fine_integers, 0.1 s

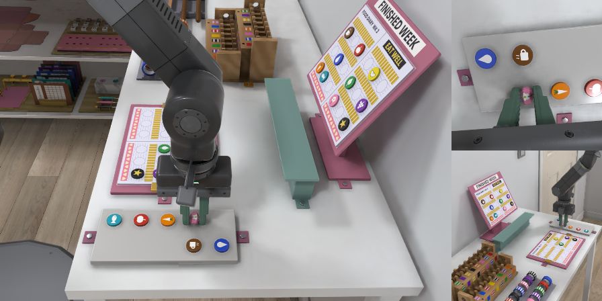R 536 -186 24, 0 0 -100, -99 15 0, 17. Camera 482 -629 564, 17 73 -66, 98 -18 5
53583,-18640,2407,20507,-23792,-49,1679

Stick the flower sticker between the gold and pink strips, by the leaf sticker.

53209,-18574,2432,20523,-23821,79,1654
